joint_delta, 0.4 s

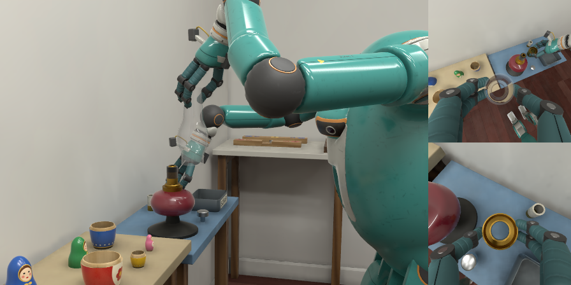R joints 49 52 -43 94 56 -65 109, 568 -217 88, 44 21 -87, 43 -90 1, 51, tips 0 -34 145, 12 34 147, -12 34 147. L joints 74 54 -30 120 -103 98 -50, 460 116 371, 45 -29 -84, -54 -84 0, 34, tips 0 26 145, 12 -24 146, -12 -26 147. Torso joints 486. Base. Camera 286 1242 441, 11 -98 -15, -99 -11 0

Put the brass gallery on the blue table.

R473475487460477545476485t500511498i500492498m500491499 L500500500500500500500485t500481494i500515495m500516495 B500500500
